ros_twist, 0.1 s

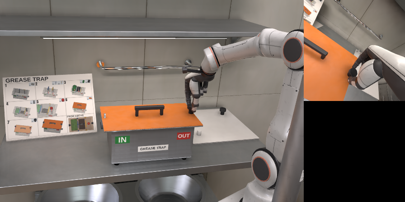R 571 -119 224, 1 0 -100, 92 -38 1, 20, tips 20 37 177, 22 93 178, 10 64 99, -14 59 88, -31 57 79. Base. Camera -352 786 761, 74 -55 -38, -58 -81 5

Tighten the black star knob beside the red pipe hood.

twist: {linear: {x: 0.000, y: 0.000, z: 0.000}, angular: {x: 0.00, y: 0.00, z: 0.00}}
gripper: {position: 0.025}
thumb: {thumb_x: -0.063, thumb_y: 0.001, thumb_z: 0.001}
index: {index_x: 0.047, index_y: -0.013, index_z: 0.005}
middle: {middle_x: 0.000, middle_y: 0.000, middle_z: 0.000}
ring: {ring_x: 0.000, ring_y: 0.000, ring_z: 0.000}
little: {little_x: 0.000, little_y: 0.000, little_z: 0.000}
cmd_vel: {linear: {x: 0.000, y: 0.000}, angular: {z: 0.00}}
